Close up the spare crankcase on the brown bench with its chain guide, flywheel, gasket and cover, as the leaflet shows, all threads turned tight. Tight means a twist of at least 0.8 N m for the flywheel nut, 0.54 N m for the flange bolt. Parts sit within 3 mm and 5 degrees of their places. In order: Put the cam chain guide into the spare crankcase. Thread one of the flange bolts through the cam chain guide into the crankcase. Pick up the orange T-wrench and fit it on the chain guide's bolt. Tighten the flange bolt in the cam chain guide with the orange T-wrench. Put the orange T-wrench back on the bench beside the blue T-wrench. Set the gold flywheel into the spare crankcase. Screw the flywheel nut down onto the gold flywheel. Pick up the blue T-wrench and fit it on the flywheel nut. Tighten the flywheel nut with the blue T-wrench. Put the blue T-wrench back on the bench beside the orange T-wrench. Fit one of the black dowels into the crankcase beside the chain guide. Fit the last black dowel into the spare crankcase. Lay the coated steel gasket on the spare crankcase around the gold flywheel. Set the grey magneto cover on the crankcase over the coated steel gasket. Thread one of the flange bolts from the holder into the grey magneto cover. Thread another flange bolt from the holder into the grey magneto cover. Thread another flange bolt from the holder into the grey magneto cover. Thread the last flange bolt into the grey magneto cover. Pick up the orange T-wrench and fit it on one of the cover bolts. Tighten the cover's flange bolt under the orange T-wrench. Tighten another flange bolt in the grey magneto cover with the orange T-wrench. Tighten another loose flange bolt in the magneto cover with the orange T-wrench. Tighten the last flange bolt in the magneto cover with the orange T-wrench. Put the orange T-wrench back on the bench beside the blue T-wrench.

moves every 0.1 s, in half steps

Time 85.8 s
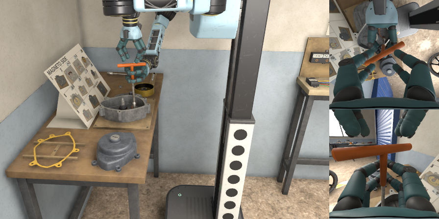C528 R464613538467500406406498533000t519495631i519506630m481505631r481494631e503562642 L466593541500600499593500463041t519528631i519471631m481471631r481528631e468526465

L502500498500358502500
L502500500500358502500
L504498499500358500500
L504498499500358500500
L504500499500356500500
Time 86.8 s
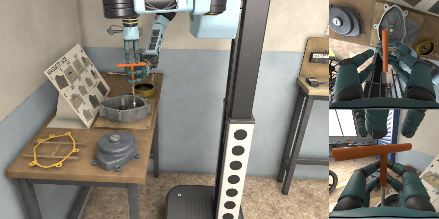C528 R464613538467500406406498533000t519495631i519506630m481505631r481494631e503562642 L466593540500600500475500597041t519528631i519471631m481471631r481528631e468527465

L502500500500358500500
L502500500500358500500
L504500499500356500500
L504500499500356500500
L504498499500358500500
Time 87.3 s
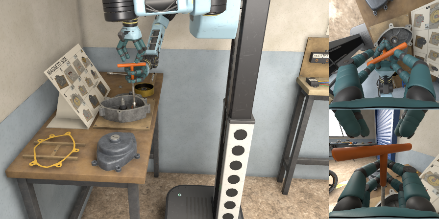C528 R464613538467500406406498533000t519495631i519506630m481505631r481494631e503562642 L466593541500600500407500537041t519528631i519471631m481471631r481528631e468529465

L502498498500358500500
L502498498500358500500e500504502
L502500498500358500500
L502500500500358500500
L504500499500358500500
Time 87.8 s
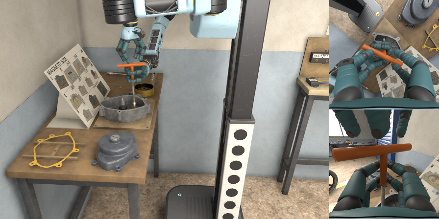C528 R464613538467500406406498533000t519495631i519506630m481505631r481494631e503561642 L466593540500600500428500430041t519528631i519471631m481471631r481528631e468531464

L502500500500382500500
L502500500500426500500
hold
hold
hold
